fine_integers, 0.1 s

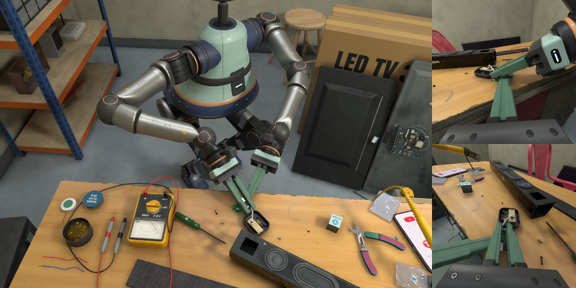R 570 -369 749, 87 -4 -49, -5 -100 0, 11. L 537 -333 742, 36 -91 -21, -93 -37 1, 0. Camera 868 -744 1521, -51 44 -74, 65 76 0
56963,-36869,74916,26849,-653,15810,1061,53733,-33293,74239,16668,-11235,13392,0

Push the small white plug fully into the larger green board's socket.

56857,-36953,73246,27138,-740,15271,639,53854,-33416,73795,16719,-11262,13323,135
